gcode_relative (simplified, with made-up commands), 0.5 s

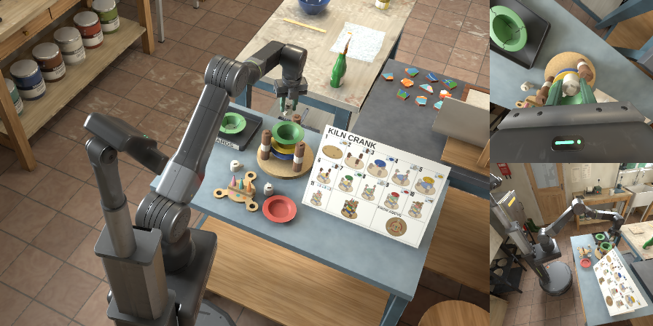R 702 -261 200, 0 0 -100, 40 -92 0, 32. Base. Camera -767 -372 1531, 65 12 -75, 21 -98 3

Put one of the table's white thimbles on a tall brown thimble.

G91 G1 X8.5 Y-30.5 Z-9.3 A0.0 B0.0 C0.0 S22.5
